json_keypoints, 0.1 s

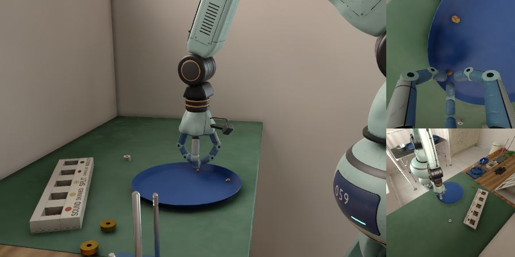R 332 -268 27, -2 -6 -100, 98 20 -3, 16, tips 0 -16 132, 13 8 132, -14 8 132. Base. Camera 523 631 363, -19 -95 -25, -98 20 0
{"arm": {"points": [334.1, -260.2, 146.5, 314.4, -271.0, 27.3, 349.2, -264.0, 26.2], "thumb": [0.0, -16.1, 132.2], "index": [13.3, 8.1, 132.1], "middle": [-13.6, 7.5, 132.2]}, "base": [0.0, 0.0, 0.000]}

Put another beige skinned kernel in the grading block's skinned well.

{"arm": {"points": [336.0, -260.8, 145.5, 314.9, -268.6, 26.3, 350.6, -266.8, 25.2], "thumb": [0.0, -16.1, 132.3], "index": [13.5, 8.3, 132.2], "middle": [-14.4, 7.7, 132.4]}}
